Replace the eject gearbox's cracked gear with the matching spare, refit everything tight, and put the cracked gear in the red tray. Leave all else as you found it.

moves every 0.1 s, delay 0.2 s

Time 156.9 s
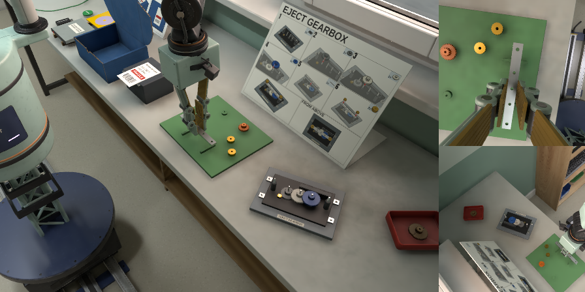C546 R484667436507600500421506438015e451467438

R506469492498498482500
R510474488497496482500
R516479485496495482500
R523488480494495482500
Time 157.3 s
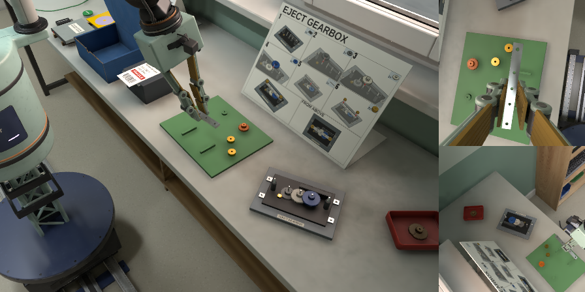C546 R486653433533594497428524435015e439457437

R528495475492495483500
R535499470491494487500
R540500467491494493500
R543502465492494498500
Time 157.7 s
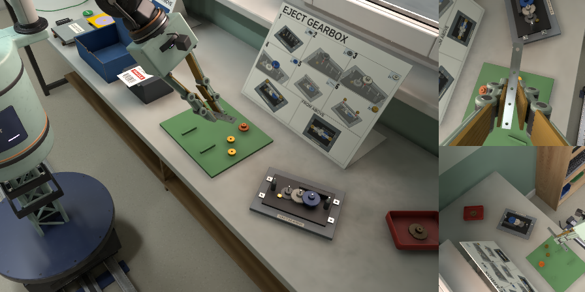C546 R498649422554584493440532426015e443460430

R543501465492494500500
R543500465492493502500
R543500467493493506500
R539499471496495510500
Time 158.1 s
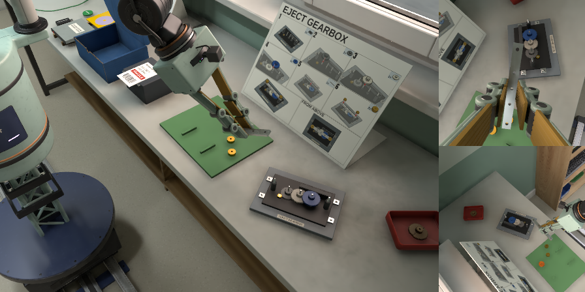C546 R516649407555583489449523417015e445464422

R533498475499497513500
R530498477500498515500
R530500478502499516500
R529505479503498517500
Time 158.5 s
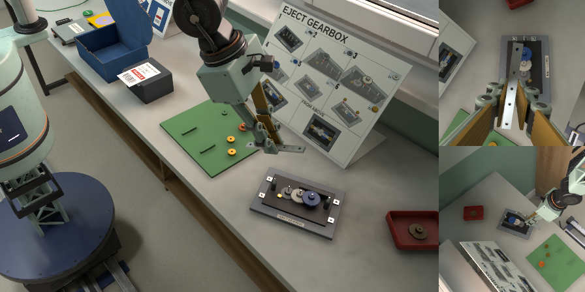C546 R531649396538592490451511414015e447466418

R526509477503496516500
R523518482503494515500
R519526486503494514500
R514530491502496510500
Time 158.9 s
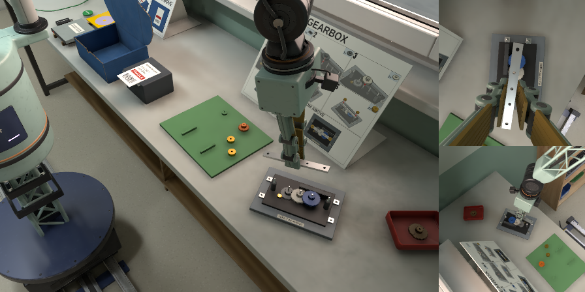C546 R543653387512599497454503411015e458480411

R508530495501498506500
R502522498500499502500
R500515499
R499507500
